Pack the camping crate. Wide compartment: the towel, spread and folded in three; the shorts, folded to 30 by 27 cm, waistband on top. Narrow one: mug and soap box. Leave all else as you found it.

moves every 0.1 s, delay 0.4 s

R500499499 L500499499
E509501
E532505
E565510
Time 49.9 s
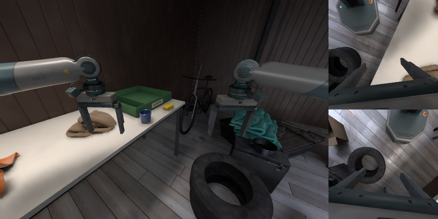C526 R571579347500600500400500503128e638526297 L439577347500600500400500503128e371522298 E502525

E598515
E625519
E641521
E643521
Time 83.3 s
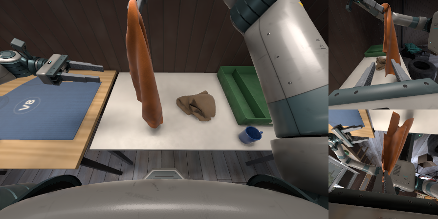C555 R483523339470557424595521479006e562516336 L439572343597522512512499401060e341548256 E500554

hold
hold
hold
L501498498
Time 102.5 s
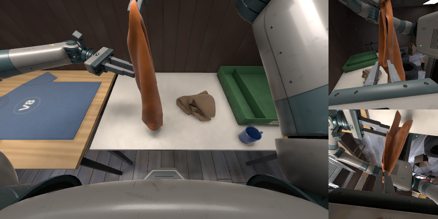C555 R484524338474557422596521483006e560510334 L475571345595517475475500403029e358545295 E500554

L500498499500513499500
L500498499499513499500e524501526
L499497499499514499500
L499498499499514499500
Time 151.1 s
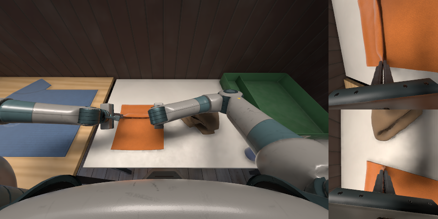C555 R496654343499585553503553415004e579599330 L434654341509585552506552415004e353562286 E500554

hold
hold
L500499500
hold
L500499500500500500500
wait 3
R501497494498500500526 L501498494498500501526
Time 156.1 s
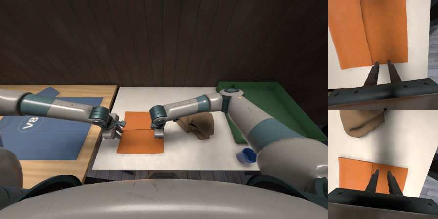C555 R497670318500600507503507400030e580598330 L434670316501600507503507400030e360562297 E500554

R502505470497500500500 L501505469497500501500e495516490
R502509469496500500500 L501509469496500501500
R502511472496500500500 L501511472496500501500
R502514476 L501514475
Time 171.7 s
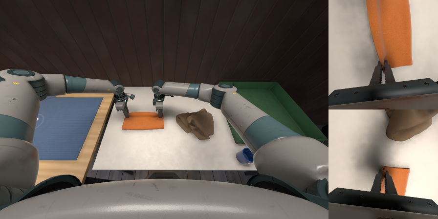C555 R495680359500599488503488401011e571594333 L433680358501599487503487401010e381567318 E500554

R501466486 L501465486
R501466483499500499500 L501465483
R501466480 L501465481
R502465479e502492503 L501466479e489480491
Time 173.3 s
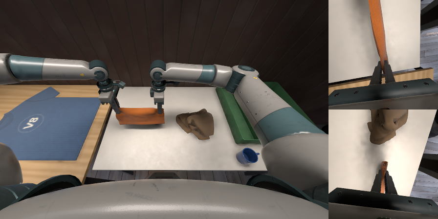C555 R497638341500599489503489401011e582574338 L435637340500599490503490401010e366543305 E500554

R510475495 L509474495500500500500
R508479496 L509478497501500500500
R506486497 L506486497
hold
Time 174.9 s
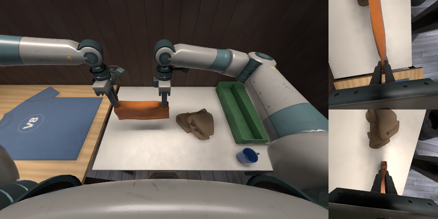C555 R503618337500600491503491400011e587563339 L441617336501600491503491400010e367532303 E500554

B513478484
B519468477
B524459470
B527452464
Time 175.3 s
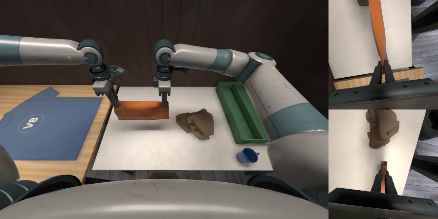C555 R504618337500600491503491400011e588563339 L441617336501600492503492400010e367532304 E500554

L501499499500501501500 B530446460
B532443458
B533442457
B532443457
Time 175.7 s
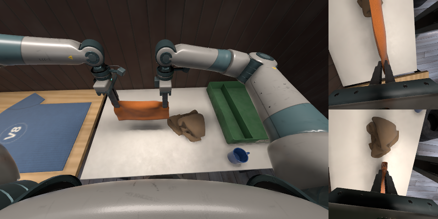C555 R505618338500600491503491400011e589563339 L442617336501600491503491400010e369532305 E500554

B530446459
B527451462
R500498497501501499500 B524458467
L499498497 B520466474
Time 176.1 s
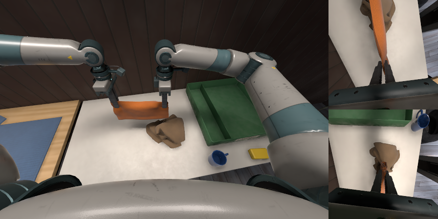C555 R504618337500600491503491400011e593563339 L441617336500600491503491400010e372532308 E500554

B515475481
B509485489
hold
hold
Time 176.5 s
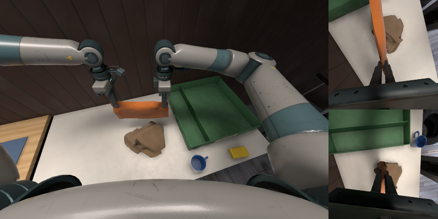C555 R503618336500600491503491400011e586562338 L440617335499600491503491400010e366532303 E500554

hold
hold
hold
hold
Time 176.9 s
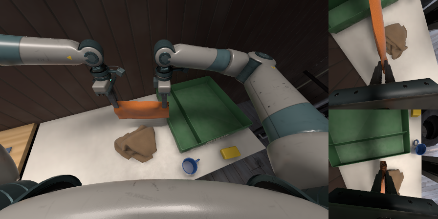C555 R503618336500600491503491400011e586562338 L440617335499600491503491400010e365532303 E500554

hold
hold
hold
hold
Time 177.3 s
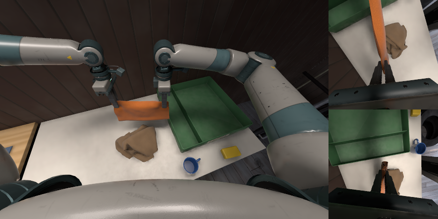C555 R504618337501600492503492400011e587562339 L441617336500600491503491400010e367532304 E500554

hold
hold
L502499499
hold
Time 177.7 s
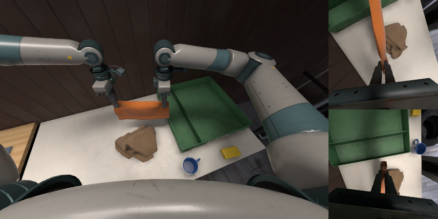C555 R503618337501600492503492400011e587562339 L441617336500600491503491400010e367532304 E500554

R504499499 L504499498
R510499499500500500500 L510499498500500500500
R518500500 L517499497
R524500500500499500500 L523500496500499500500
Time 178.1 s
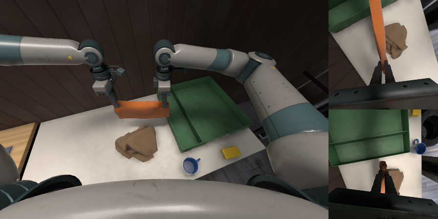C555 R504618337501600492503492400011e587562339 L441617336500600491503491400010e367532304 E500554

R527500500 L527500496
R529500500500498500500 L529500495500498500500
R531500500 L531500495500498500500
R533500500500498500500 L534500495500498500500e528496522
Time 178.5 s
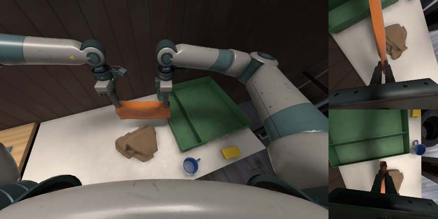C555 R506618337501600492503492400011e590562338 L444617336500600491503491400010e369532306 E500554

R536500500500498499500 L537500495500498500500
R539501500500497499500 L539500495500498500500
R541501501 L541501494501497499500
R543501501500497500500 L543501493501497499500
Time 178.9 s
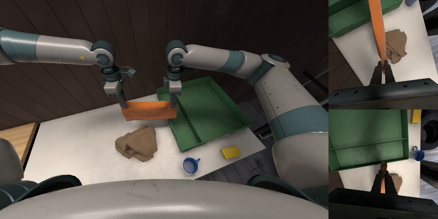C555 R514618338500600492505492400011e599563335 L451618335500600491505491401010e375532312 E500554

R545500501500497500500 L545501493500497499500
R546501500500497500500 L546501493500497500500e544498523
R546501500500497499500 L546501494500497500500e544497521
R545501500500496499500 L546501494500497500500
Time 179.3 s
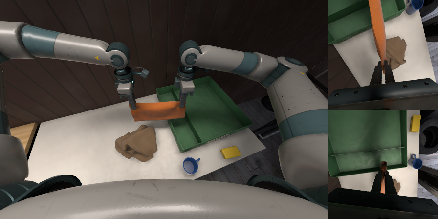C555 R528619338501600492509492401011e610563331 L466618333500600491509491401010e386530320 E500554

R545500501500496499500 L546501493500497499500
R545500501500496500500 L545501493500496499500
R545500501500496500500 L545501493501496499500
R544501501 L545501493501496500500
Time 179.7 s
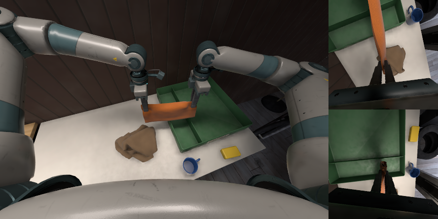C555 R543619339501600492512492401011e624563323 L481619331500600491512491401010e400530328 E500554

R544501501500497499500 L546501493500497500500e546500510
R544501500500496499500e528495472 L545501494500497500500e546502509
R544500500500496499500 L545501494500496499500e545501506
R544500501500496500500 L545501494500496499500e545503505
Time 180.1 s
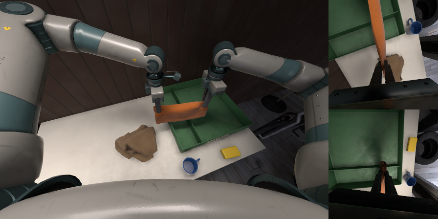C555 R557620340501600492516491402011e636563313 L495620330501600491516491402010e415530334 E500554

R543500501500496500500 L545501493501496499500e544505504
R544500501500496500500 L545501494e546505502
R546500501501496499500 L547501494501497500500e546507501
R549500502501496499500 L550501495500496500500e551506498
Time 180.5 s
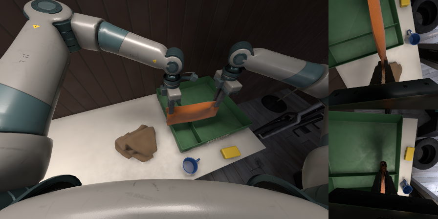C555 R575620341502600492520491402011e646561303 L513620328501600491520491402010e431530337 E500554

R552500504500496499500 L554500495500496499500
R554500505500496499500 L557500495500496499500
R554500505500496499500 L557500495500497499500
R553499504 L555500496501496499500
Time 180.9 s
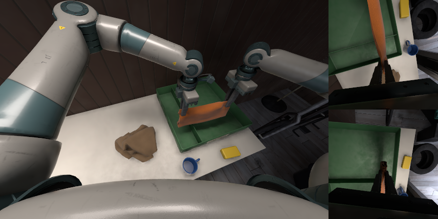C555 R590621342502600492524491403011e654559293 L529621327501600492523492403010e447531338 E500554

R550499503501496499500 L551501495501496499500
R544499501 L546501494501496499500
R536500499501496500500 L538501492500497499500
R527501496500496500500 L529501491500497499500
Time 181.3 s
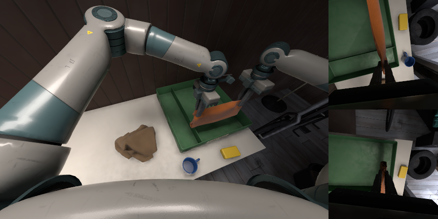C555 R609621344503600492528491404011e659558283 L549622326501600491527491404010e465534336 E500554

R518503494 L519503490500497499500
R510507492500498499500 L511507490
R505513491 L505513490
R503520491 L503521490500499500500
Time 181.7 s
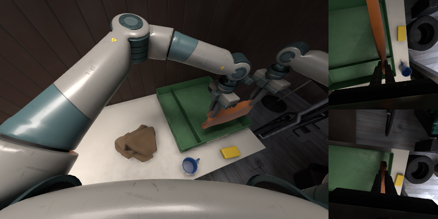C555 R625622345503600492531492405011e662557275 L565622325502600492531491405010e481536333 E500554

R502526491500499500500 L501527490
R502530491 L501531492
R502531492 L501531493
R501529493 L500529494
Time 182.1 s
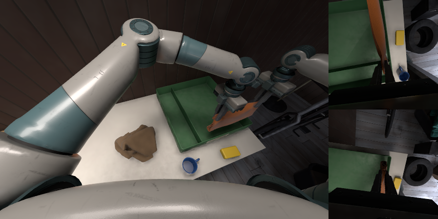C555 R630624344503600492534491406011e664557272 L571624322503600492533491406010e486538331 E500554

R500524494 L500523495
L499514496
R499505498
hold
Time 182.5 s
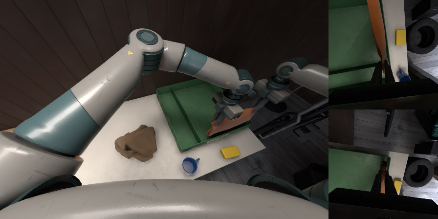C555 R631635341503600492534491406011e665560269 L572635319502600492533491406010e488544330 E500554

L499499499
hold
L499499499500499500500
hold
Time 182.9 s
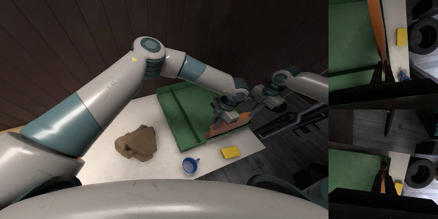C555 R631641339503600492534491406011e665561268 L572642318503600492533491406010e489548330 E500554

R498498499
hold
L499499499500499500500
hold
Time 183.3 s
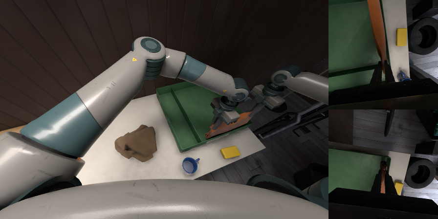C555 R631641339503600492534491406011e665561268 L573642318503600492534491406010e489548330 E500554

hold
hold
hold
R499504499e499500503 L499504499
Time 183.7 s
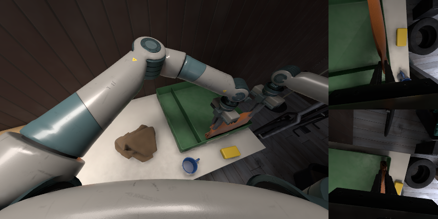C555 R631641339504600492534491406011e665561268 L573642318503600492534491406010e489548330 E500554

R499510499499499500500e498501506 L499510499
R499516499 L499516499499499499500
R499519499498499499500 L499519499498499499500
R499522498 L498522499
R499523499498500499500 L498523499498500499500
R498523502498500499500 L497524502498500499500
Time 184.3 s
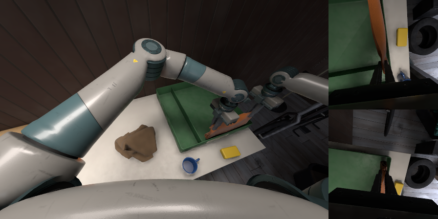C555 R631643340503600491534491406011e665561269 L573644318503600492534491406010e490549330 E500554

R497523507498500499500 L496523507497500499500
R494522513498499499500 L494523513497499499500
R492521518498499499500 L492522517497499499500
R491521519497499499500 L491521518
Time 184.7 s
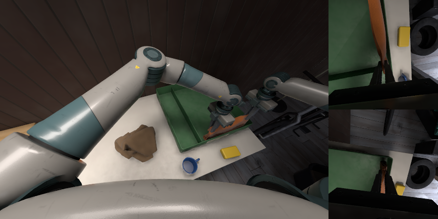C555 R631651339504599489534488407011e664563271 L572652318504599489534489407010e490555330 E500554

R492521518 L491521518498500499500
R492520518498500498500 L492520518498500499500
R493519518 L492520518
R492519519498499498500 L492519518498499499500
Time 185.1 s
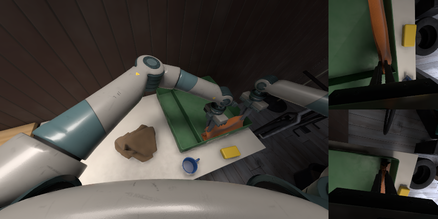C555 R629659344505599486534486407011e660568278 L571660323505599486534485407010e488562330 E500554

R492518519498499499500 L491519518
R491517519498499499500 L491517519498500498500
R492516519498500499500 L491516519498500498500
R492514517 L492514518
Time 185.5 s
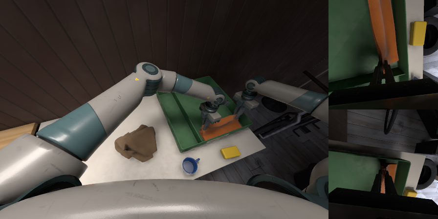C555 R627667351506599484533483407011e655573286 L568667329505598484534483407010e486569330 E500554

R493511516498500499500 L493512516498499499500
R494509514 L493509514
R494507512498499499500 L494507512
Re488502513 L495504507499500500500
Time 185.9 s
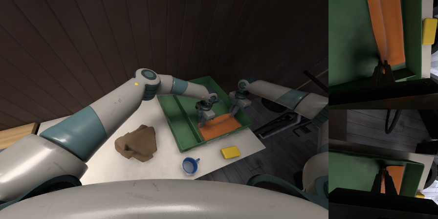C555 R624673358507598481534480408011e649578294 L565674336507598481534480408010e484575329 E500554

hold
R499498500500500499500
L499499499
hold
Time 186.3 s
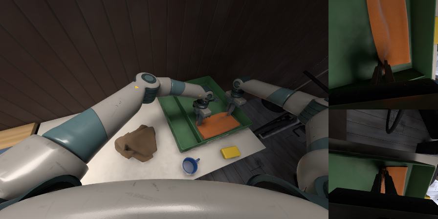C555 R622677363507598479534478408011e643581300 L563677341508598480534478409010e484578328 E500554

hold
hold
R498497504500500500529 L497496504500500500530
R495494510 L495492509
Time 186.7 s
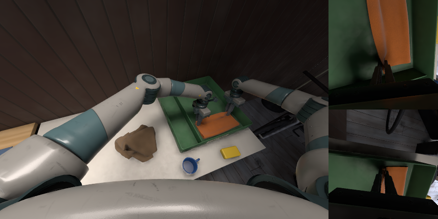C555 R622677363508598479533478408011e642581301 L563678342508598479534478409010e484579328 E500554

R493490517502500500500 L493488516502500500500
R491486520503500501500 L492485519503500501500
R492480518505500502500 L492480518506500502500
R493474514507500503500 L493474514507500503500
R496468509508500503500 L495468510508500503500
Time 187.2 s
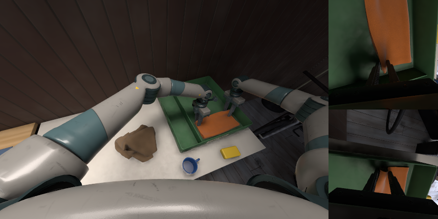C555 R622677365508598479533478408040e641581303 L563677343507598479534478408039e484579328 E500554

R497463507508500503500 L496464506508500503500
R497461505507500502500 L497463504507500502500
R497462503506500502500 L497463503506500502500
R498464500504500501500 L498463501504500502500
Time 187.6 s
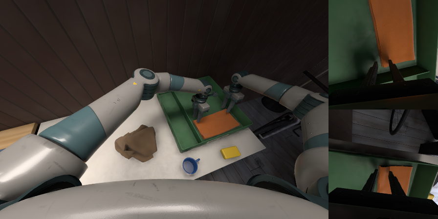C555 R619671371506599484534483407040e640579304 L561671349506599485534484407040e483573330 E500554

R499463500503500501500e508483495 L499463500
R499463499502500501500 L499463499502500501500e500473501
R499463499502500501500 L499464499502500501500
R498463499502500501500 L499464499
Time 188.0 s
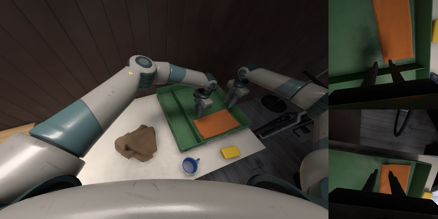C555 R618659374503600493534492406040e645573300 L559659352503600493534493406040e481562333 E500554

R498464499502500501500 L499465498502500501500
R499467498502500501500 L499467499
R500470498 L499469498502500501500
R499474498501500501500 L499473498
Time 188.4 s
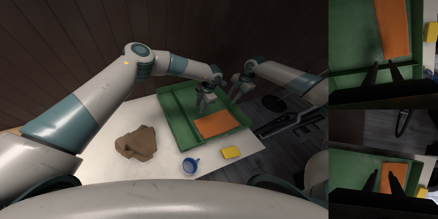C555 R618648374502600496534496406040e649567297 L559648352501600496535496406040e480552334 E500554

R499478499501500501500 L499478498
R499486499501500500500 L499486499501501500500
R499493498 L499493499
hold
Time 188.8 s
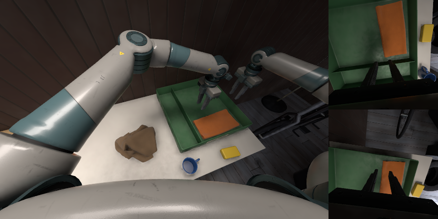C555 R618636374501600499534499406040e651564295 L560636352500600499535499406040e479545334 E500554

R499498499
hold
hold
hold
